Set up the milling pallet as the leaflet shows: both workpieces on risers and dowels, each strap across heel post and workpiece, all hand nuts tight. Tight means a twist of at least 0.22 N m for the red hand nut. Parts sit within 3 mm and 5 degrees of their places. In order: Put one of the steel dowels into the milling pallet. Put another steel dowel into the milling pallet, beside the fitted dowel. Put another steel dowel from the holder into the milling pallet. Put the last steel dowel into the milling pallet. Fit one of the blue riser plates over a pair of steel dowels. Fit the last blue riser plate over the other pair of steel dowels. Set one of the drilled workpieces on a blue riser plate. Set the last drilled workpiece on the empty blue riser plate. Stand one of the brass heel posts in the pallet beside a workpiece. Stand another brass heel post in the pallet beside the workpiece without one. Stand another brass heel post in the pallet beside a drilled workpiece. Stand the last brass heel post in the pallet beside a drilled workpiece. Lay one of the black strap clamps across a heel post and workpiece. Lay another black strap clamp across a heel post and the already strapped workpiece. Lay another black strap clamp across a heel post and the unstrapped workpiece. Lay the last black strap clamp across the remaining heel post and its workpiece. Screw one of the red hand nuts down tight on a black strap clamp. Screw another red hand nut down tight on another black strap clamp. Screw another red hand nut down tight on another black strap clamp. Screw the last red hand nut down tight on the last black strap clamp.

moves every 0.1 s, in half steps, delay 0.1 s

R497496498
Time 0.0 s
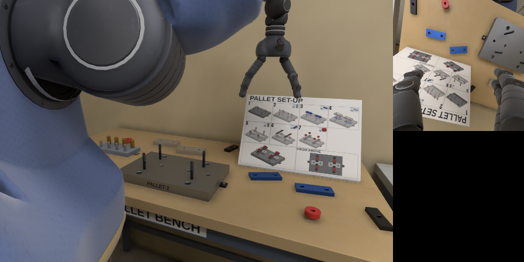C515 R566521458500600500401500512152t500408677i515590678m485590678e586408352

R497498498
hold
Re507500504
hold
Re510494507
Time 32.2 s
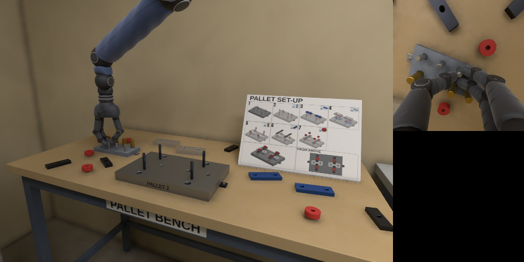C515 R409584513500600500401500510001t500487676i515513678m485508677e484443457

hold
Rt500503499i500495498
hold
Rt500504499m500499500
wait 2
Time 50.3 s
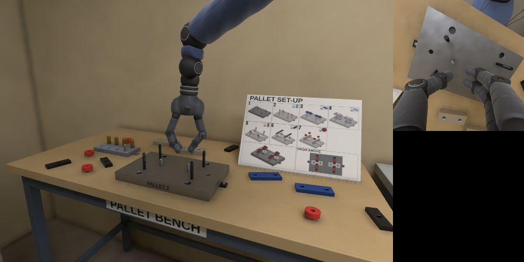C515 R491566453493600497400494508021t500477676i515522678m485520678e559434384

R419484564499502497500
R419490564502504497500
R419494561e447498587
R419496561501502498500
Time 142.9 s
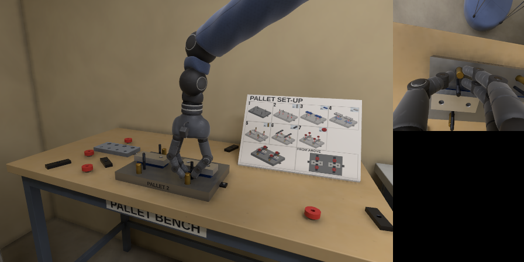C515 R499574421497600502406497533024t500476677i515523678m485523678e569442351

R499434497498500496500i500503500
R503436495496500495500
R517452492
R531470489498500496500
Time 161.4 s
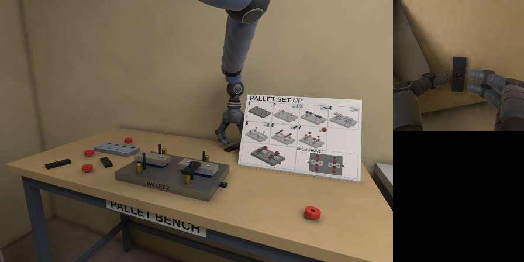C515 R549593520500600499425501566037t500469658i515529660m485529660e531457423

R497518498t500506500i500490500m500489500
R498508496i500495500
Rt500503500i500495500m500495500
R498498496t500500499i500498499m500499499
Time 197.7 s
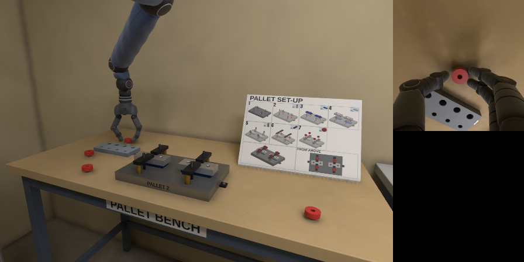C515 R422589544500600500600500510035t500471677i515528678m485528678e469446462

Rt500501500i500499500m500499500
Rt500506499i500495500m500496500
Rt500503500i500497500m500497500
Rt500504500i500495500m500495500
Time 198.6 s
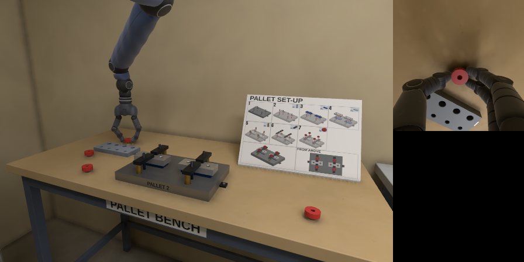C515 R422589544500600500600500510029t500475676i515525678m485526678e469446462

hold
R497490498500498500500
R498480496500496500500
R505464489500494500500
R514452476500492500500
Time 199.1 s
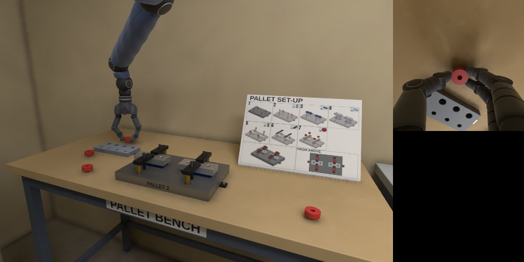C515 R422586543500600500599500512028t500475676i515525678m485526678e470443462

R531444453500490500500
R544446431500488500500
R555454417500486500500
R558462409498486499500
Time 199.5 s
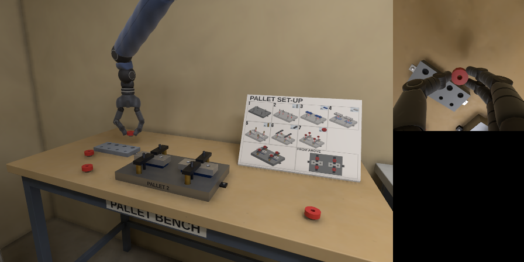C515 R430576531500600501598500521028t500475676i515525678m485526678e487432455

R560470406498488499500
R559470407498488499500
R560472406497486501500e580468448
R559470407497486501500e578466444
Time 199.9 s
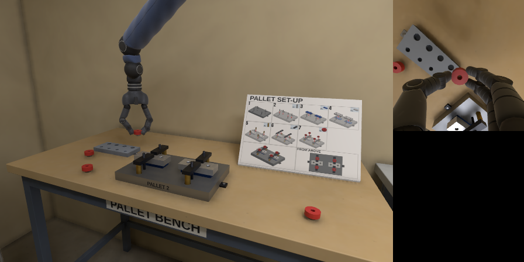C515 R445569508500600501595500531028t500475676i515525678m485526678e506424444

R562472407497488501500e579472439
R560472406498488499500
R560472406498488499500
R559474407498486499500
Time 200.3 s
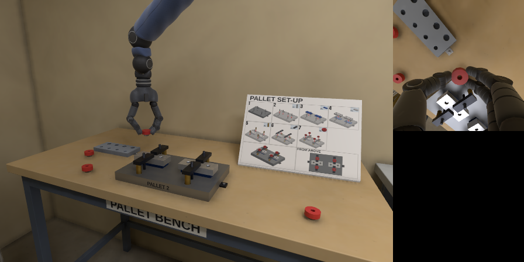C515 R456564491500600501592499538028t500475676i515525678m485526678e523417430

R556476415497486501500e581512422
R550482421497488501500e578526422
R543496432498490499500e561538437
R532506449498492499500e548540450
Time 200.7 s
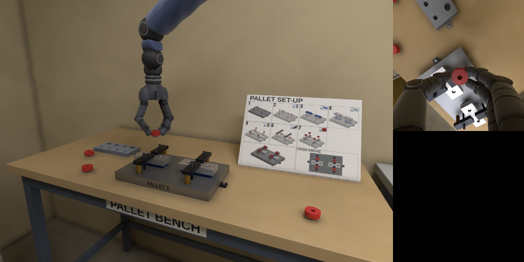C515 R467561475500600501588500547028t500475676i515525678m485526678e539420414

R517516471498494499500e524536475
R506516487
R498508496500498500500
hold
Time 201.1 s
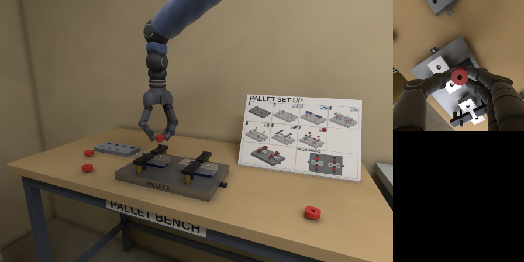C515 R470565471500600500587500549028t500475676i515525678m485526678e542425411

hold
R499498497
hold
hold
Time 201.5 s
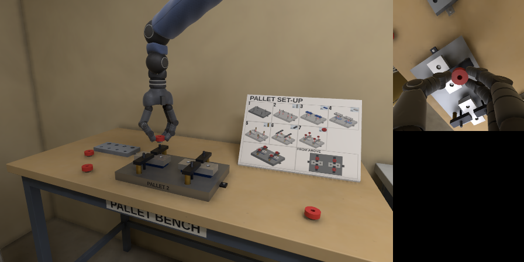C515 R470565470500600500587500550028t500475676i515525678m485526678e542425410

hold
R496498499
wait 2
R498496499
hold
R498498499
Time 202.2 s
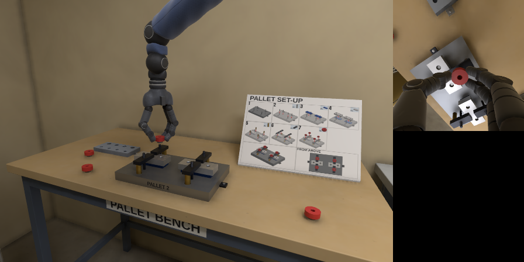C515 R470565471500600500587500550028t500475676i515525678m485526678e542425411

R497502498
R497506498
R497508498
R498508499
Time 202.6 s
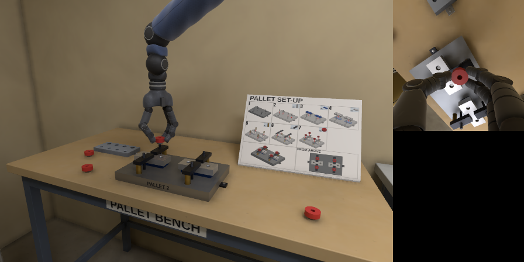C515 R470567471500600500587500550028t500475676i515525678m485526678e542426411

R498508499
R497508498
R497508498
R497508498
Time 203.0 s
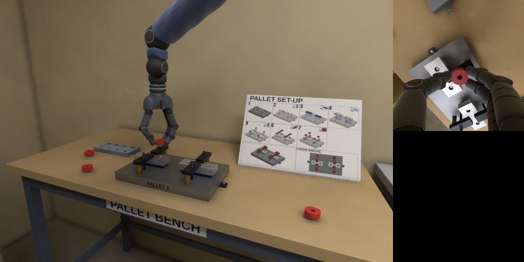C515 R470569471500600500587500550028t500475676i515525678m485526678e542428412

R498508496
R498496499
R498496499
hold
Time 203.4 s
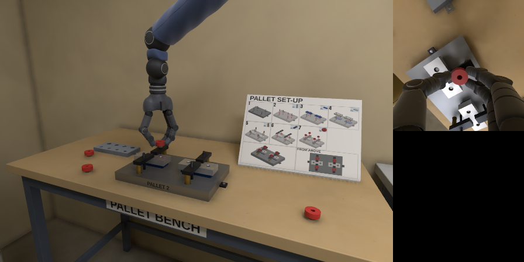C515 R470570471500600500587500550028t500474676i515525678m485525678e542428412

hold
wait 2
R497498498500506500500
R498498499500540500500t500514496i500490497m500490497
R498498499500578500500t500516495i500488496m500488496
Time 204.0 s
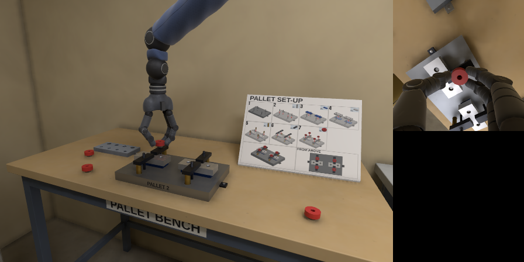C515 R470570471500600500592500539028t500474676i515525678m485525678e542429411

R498498499500598500500e506518494
R498498499500602500500
R498498499500602500500
R498496499500602500500
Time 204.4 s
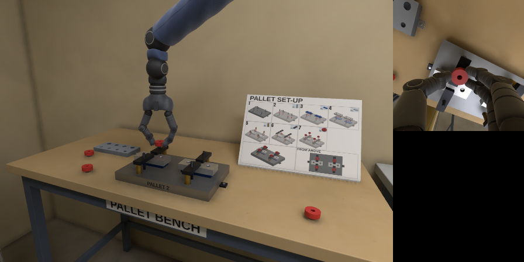C515 R470570471500600500595500468027t500475676i515524678m485525677e543433410

R498498499500602500500e502518497
R498498499500600500500
R498496499500600500500
R498496499500602500500
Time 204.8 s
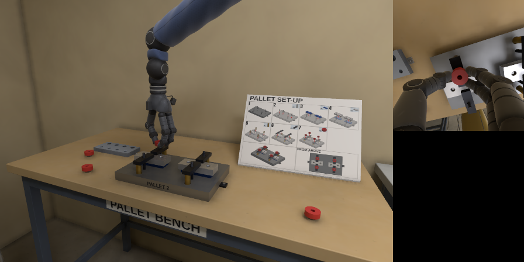C515 R470570471500600500556500417027t500475676i515524678m485525677e544436409

R499498497498602499500
R498496499500602500500
R498496499500600500500e506512494
R499496497500600500500
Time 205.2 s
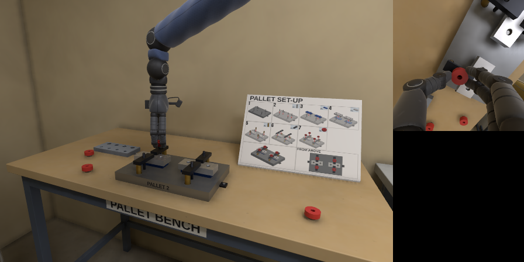C515 R471570471500600500485500401027t500475676i515524678m485525677e545440407

R497496498500598500500e504510498
R497496498500598500500
R497496498500598500500
R497496498500598500500e504516493
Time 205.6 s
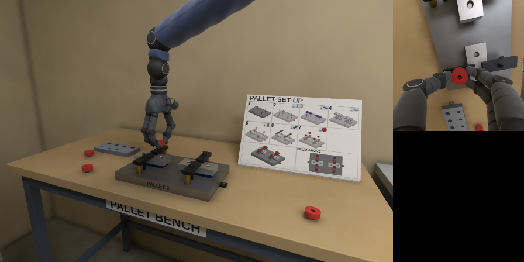C515 R471570471500600500423500436027t500475676i515524678m485525677e546443406

R497496498500596500500
R497496498499596502500
R497496498499598502500e506512492
R497496498500598500500
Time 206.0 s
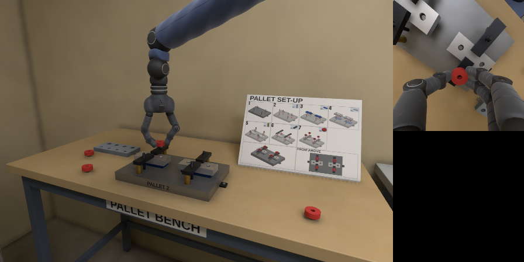C515 R471570471500600500400500502027t500475676i515524678m485525677e547446405

R497496498500596500500
R496496499500596500500e506512492
R496496499500598500500
R496496499500598500500
